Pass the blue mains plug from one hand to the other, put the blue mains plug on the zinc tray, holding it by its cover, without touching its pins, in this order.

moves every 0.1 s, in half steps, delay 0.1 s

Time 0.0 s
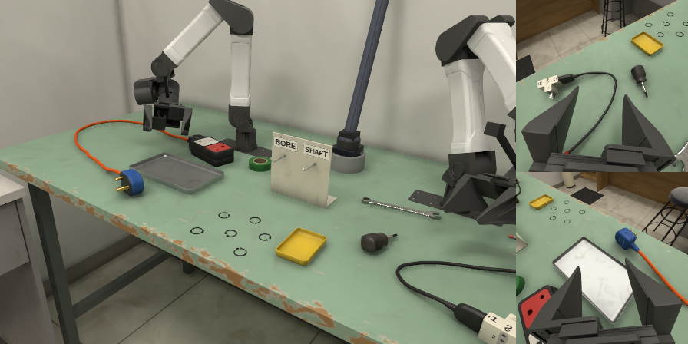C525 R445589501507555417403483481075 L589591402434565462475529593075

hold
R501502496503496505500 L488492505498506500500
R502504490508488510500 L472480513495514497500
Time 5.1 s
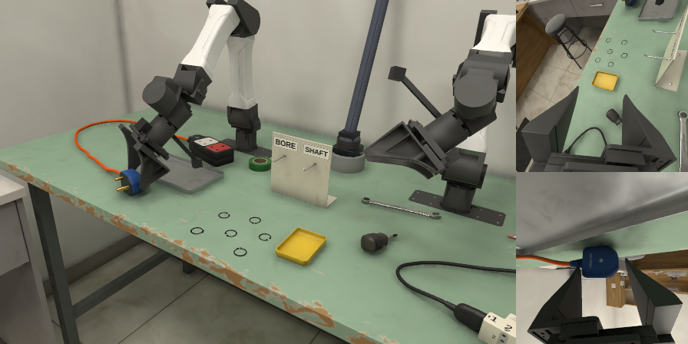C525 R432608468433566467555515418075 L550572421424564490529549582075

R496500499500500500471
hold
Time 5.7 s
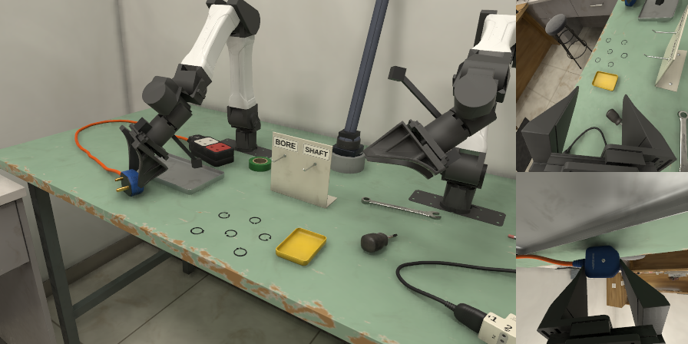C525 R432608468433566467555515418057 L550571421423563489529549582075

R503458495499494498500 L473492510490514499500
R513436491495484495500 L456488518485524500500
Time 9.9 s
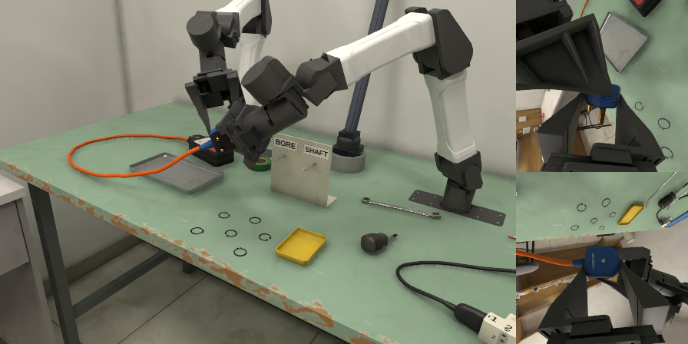C525 R486574456516561422598478503057 L484574456424557533559581497054

hold
hold
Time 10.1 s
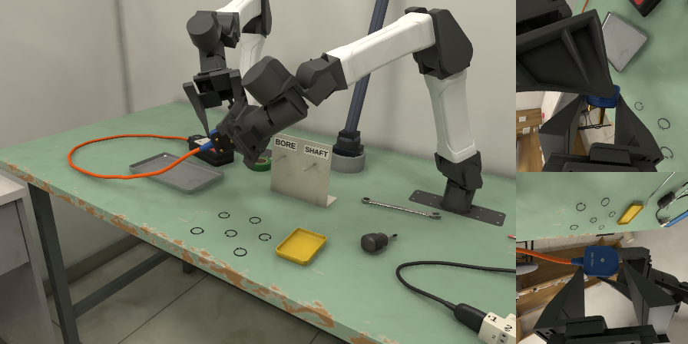C525 R486572455516559421598478504075 L484575456425557533559580497052

L496502499
R499476504493498502500
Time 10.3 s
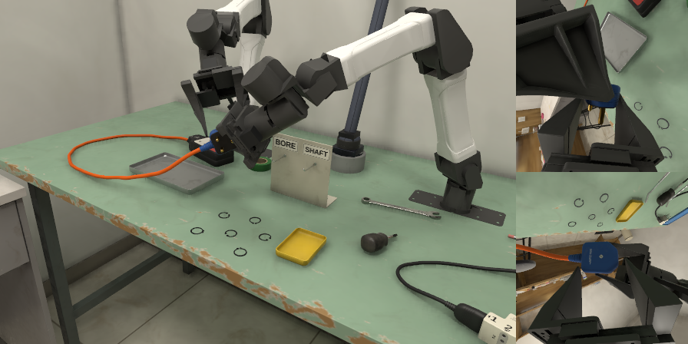C525 R486572455516558421598479504075 L484575455425558533560580497053

R492464525493500504500
R479456550495508505500
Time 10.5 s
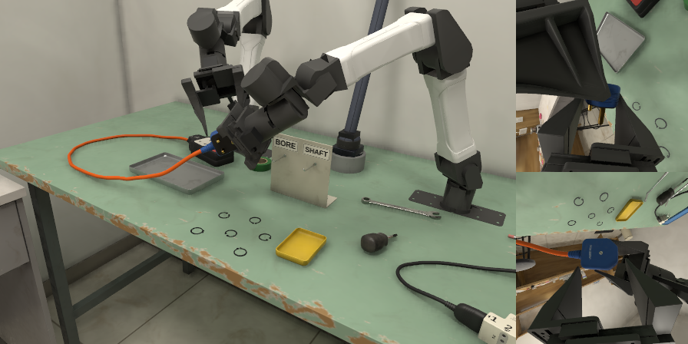C525 R486570456516557420598480505075 L485575456426558533561579497053

R456456573500522508500
R440460588504534509500 L485498509495502505500
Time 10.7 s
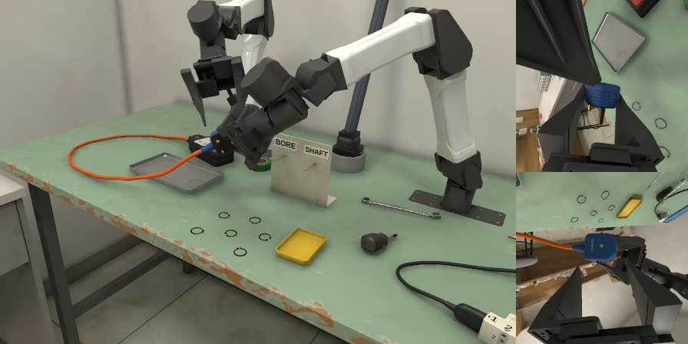C525 R482566463509557419598482499075 L485575456426558533561579497053

R430470596505536512500 L475500527490508506500
R421480597506536510500 L463500546485514509500
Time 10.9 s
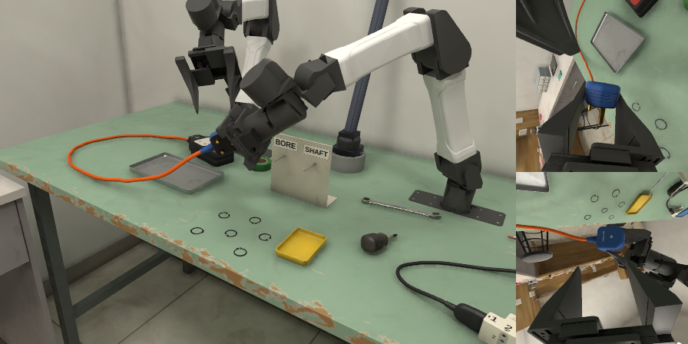C525 R475563472497559419598486486075 L483578458427559534561579494053

R413490595506534510500 L453494564482520514500
R410496593506532508500 L446492573479524519500
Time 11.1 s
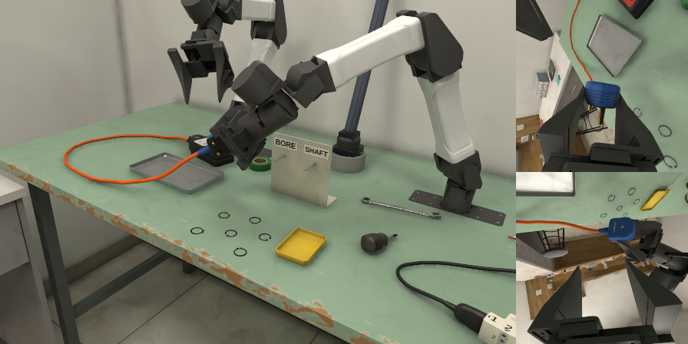C525 R467562481486560422596489474075 L480579464428560535560579486053

R409498588506528508500 L448494575479526519500
R408502586507526506500 L451498572479526519500
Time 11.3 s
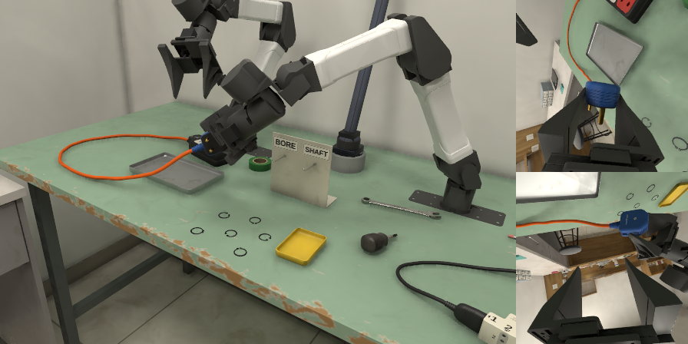C525 R458562490477562425593492464075 L476581471429560537555580475053

R404508583505524505500 L451504570479528519500
R403512580505524505500 L454506565481526518500
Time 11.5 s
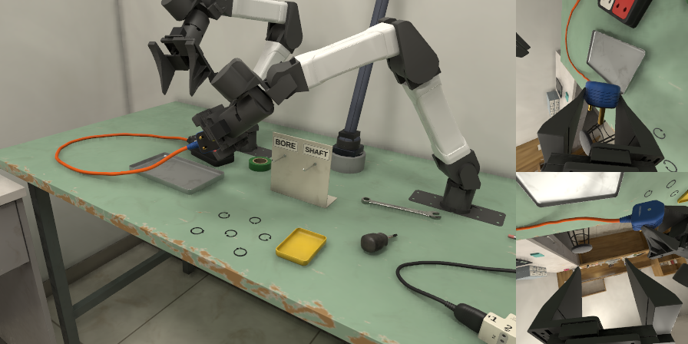C525 R449563498469563429590495457075 L472583478430560539549580465053

R404516576505522505500 L458508557483524516500
R415516567505520505500 L465504547486520515500
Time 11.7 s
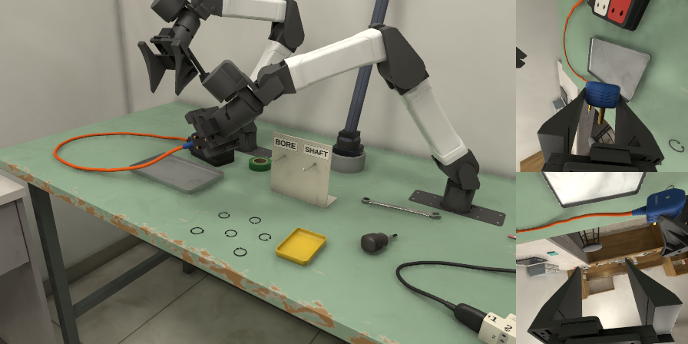C525 R440564505463564432586497450075 L469585483432560541544579457053

R428514554503516503500 L472498538490516514500
R449508537503510503500 L476492529493512513500
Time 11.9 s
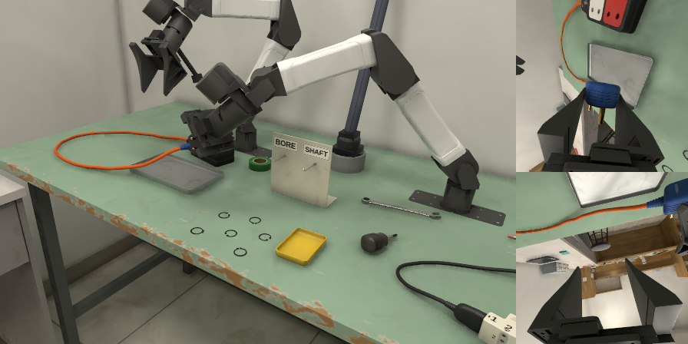C525 R435566510459564435584499446075 L468587486432561542540578452053

L480490522495508511500
R488498505 L484486514497506512500
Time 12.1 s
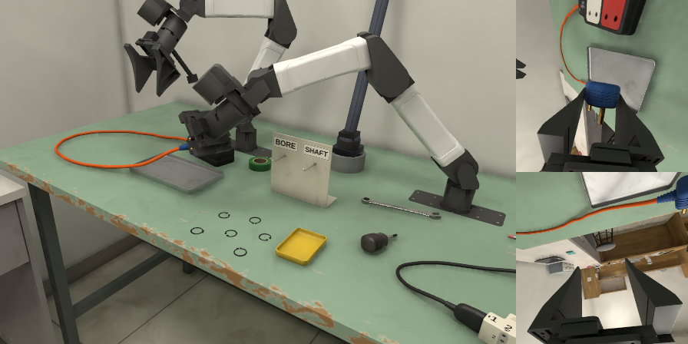C525 R430567513457565437582500443075 L466588489433561543537577449053

R496496501 L487484509
hold
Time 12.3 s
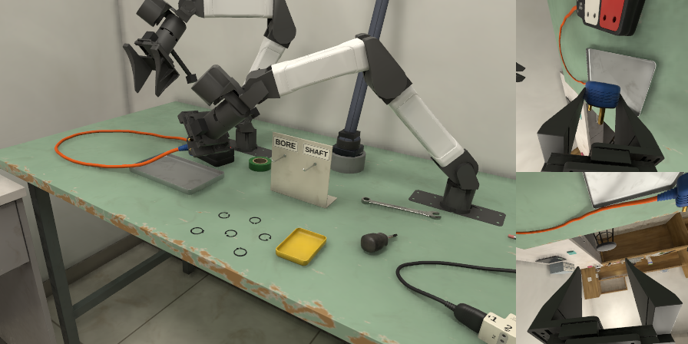C525 R430567513457565437582500443075 L466589489433561543536577448053

hold
hold
L470496511
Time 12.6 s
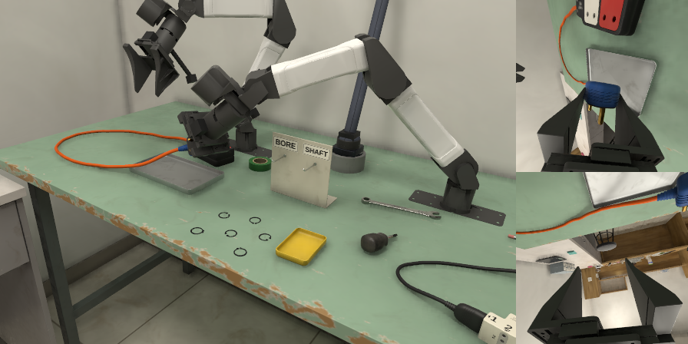C525 R430567513457565437582500443075 L466589489433561543537577448053

L453514515499500510500
L449540514500498508500
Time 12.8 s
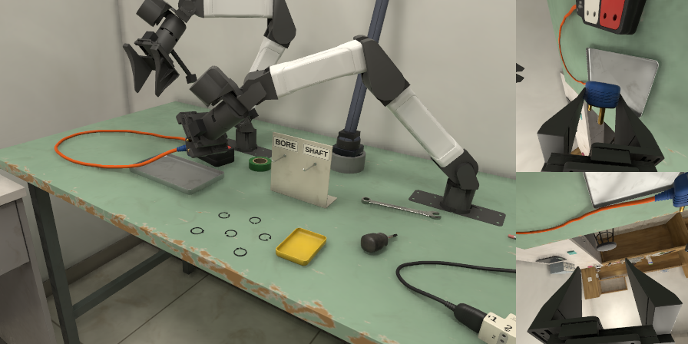C525 R430567513457565437582500443075 L463591490432560542536577448053

L458558512499496506500
L471562507499496504500
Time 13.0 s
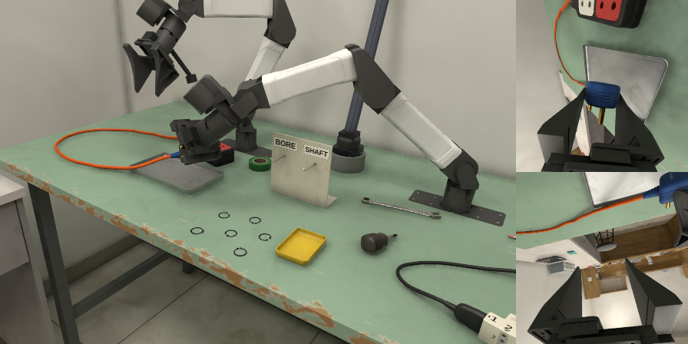C525 R430567513457565437582500443075 L459598491431560541536577448053

L484560504500498500500
L499558504501498496500
